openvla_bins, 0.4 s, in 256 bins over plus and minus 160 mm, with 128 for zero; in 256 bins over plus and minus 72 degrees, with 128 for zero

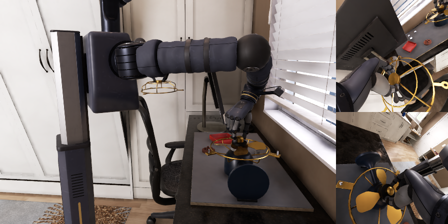R 263 93 871, 2 97 23, -82 15 -55, 21, tips 15 22 124, 15 73 126, 7 44 74, -10 40 66, -21 39 60. L -52 -184 1351, 2 97 23, -100 0 8, 33, tips 15 -23 124, 23 -71 126, 7 -72 125, -10 -43 56, -22 -42 51. Base. Camera 454, -2 -97 -23

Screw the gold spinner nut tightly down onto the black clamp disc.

128 128 129 128 128 128 43 128 131 128 128 123 127 128 128 128 128 128 128 128 128 128 128 128 128 128 128 128 48 128 128 128 128 128 128 128 128 128 128 128 128 128 128 128 128 128 128
